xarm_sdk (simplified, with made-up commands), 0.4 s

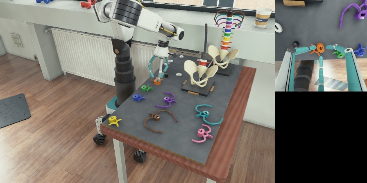R 336 -145 796, -12 -7 -99, -49 -87 12, 44, tips 0 -28 199, 25 14 200, -25 14 200. Base. Camera 816 -1170 1451, -43 71 -55, 87 50 -4
arm.set_servo_cartesian([336.0, -145.4, 795.5, 173.1, 4.1, -29.8])
arm.set_gripper_position(214)
arm.move_thumb(0.0, -28.1, 199.4)
arm.move_index(24.7, 13.9, 199.9)
arm.move_middle(-25.0, 14.1, 200.1)
base.move(0.0, 0.0, 0.0)

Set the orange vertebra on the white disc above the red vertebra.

arm.set_servo_cartesian([336.9, -144.5, 773.5, 173.1, 4.1, -29.7])
arm.set_gripper_position(213)
arm.move_thumb(0.0, -28.0, 199.3)
arm.move_index(24.8, 13.9, 199.9)
arm.move_middle(-25.1, 14.1, 200.0)
